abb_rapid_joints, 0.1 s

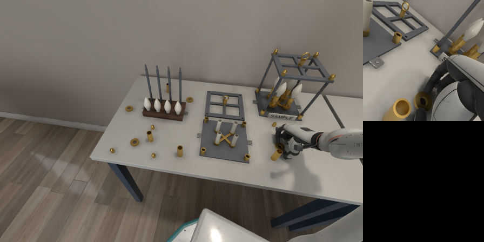R joints 18 14 123 55 37 -107, 583 -40 820, 1 6 -100, 89 45 4, 19, tips 24 37 154, 24 94 156, 9 62 95, -14 57 85, -30 58 77. Torso joints 424. Base. Head 27 49. Camera 11 191 1487, 58 29 -76, 45 -89 0
MoveAbsJ [18.2,14.0,123.0,55.3,36.9,-107.1], vmax, fine, tool0;
g_MoveTo 19.2;
Set_thumb [23.6,37.4,154.5];
Set_index [24.1,94.1,156.3];
Set_middle [8.7,61.8,94.9];
Set_ring [-13.7,57.4,85.2];
Set_little [-29.8,57.8,76.8];
Set_torso [424.3];
Set_base [0.0,0.0,0.0];
Set_head [26.6,49.3];

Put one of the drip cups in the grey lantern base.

MoveAbsJ [17.8,11.2,121.6,48.3,40.3,-102.2], vmax, fine, tool0;
g_MoveTo 4.7;
Set_thumb [24.6,45.4,152.5];
Set_index [25.1,87.4,154.1];
Set_middle [9.7,61.8,90.9];
Set_ring [-13.7,58.4,81.2];
Set_little [-29.8,58.8,73.8];
